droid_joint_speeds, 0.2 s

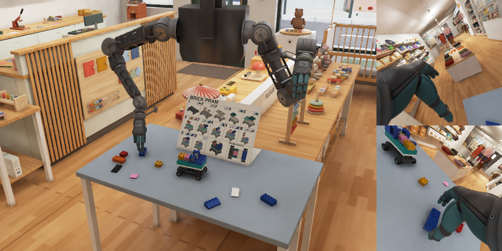R joints -11 75 -57 117 -25 -32 91, 264 -313 52, -1 2 -100, 97 23 -1, 78, tips 15 0 124, 24 93 125, 7 93 125, -10 40 66. L joints 2 26 36 135 44 -90 -4, 449 437 466, 34 -1 -94, -94 0 -34, 96, tips 15 12 123, 21 -106 124, 4 -106 125, -13 -107 122. Torso joints 522. Base. Camera 1817 449 959, -86 -28 -42, -30 95 -2

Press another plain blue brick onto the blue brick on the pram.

[-0.01, -0.03, 0.00, -0.03, -0.03, 0.01, 0.01, 0.19, 0.000, 0.000, 0.000, 0.000, 0.000, 0.000, 0.000, 0.000, 0.000, 0.000, 0.000, 0.000, 0.00, 0.00, 0.00, 0.00, 0.00, 0.00, 0.00, 0.00, 0.000, 0.000, 0.000, 0.000, 0.000, 0.000, 0.000, 0.000, 0.000, 0.000, 0.000, 0.000, 0.000, 0.000, 0.000, 0.00]
